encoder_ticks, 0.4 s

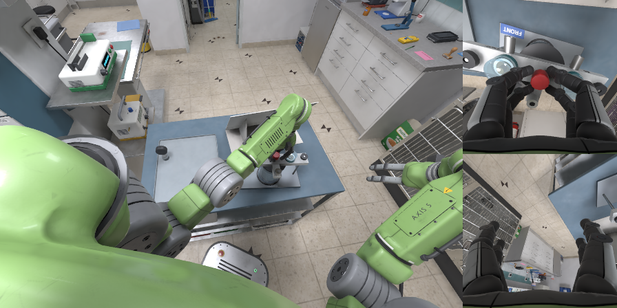R joints 20 -25 84 77 123 144 13, 493 -351 342, 41 -15 -90, 3 99 -15, 126, tips 18 -74 147, 18 74 147, -18 74 147, -18 -74 147. L joints -22 3 76 25 132 132 -77, 532 11 205, 0 0 -100, 62 -78 0, 19, tips 19 18 146, 18 -18 146, -18 -18 146, -18 17 146. Torso joints 843. Base. Head 23 57. Camera 97 26 826, 50 21 -84, 39 -92 0
2280,1767,3006,2925,3452,3681,2195,126,18,-74,147,18,74,147,-18,74,147,-18,-74,147,1792,2088,2909,2337,3547,3547,1168,19,19,18,146,18,-18,146,-18,-18,146,-18,17,146,843,0,0,2048,2312,2699

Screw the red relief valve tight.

2280,1767,3006,2925,3452,3681,2195,126,18,-74,147,18,74,147,-18,74,147,-18,-74,147,1791,2105,2819,2451,3494,3623,1689,23,19,20,147,18,-19,146,-18,-19,146,-18,19,147,843,0,0,2048,2312,2699
